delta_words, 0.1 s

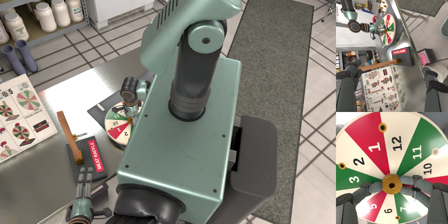R -87 1079 707, 0 100 0, -40 0 92, 32, tips 0 -26 129, 12 23 130, -12 23 130. L -188 879 303, -7 57 82, 5 82 -57, 126, tips 0 75 145, 12 -74 147, -12 -74 147. Base. Camera 1127, 6 81 58, 100 -8 0

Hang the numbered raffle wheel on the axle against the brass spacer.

R left 3 up 24 near 4 tipnear 2 cw 2 tipleft 1 close 15t500513495i500488496m500488496 L near 1 tipaway 0 B500500500
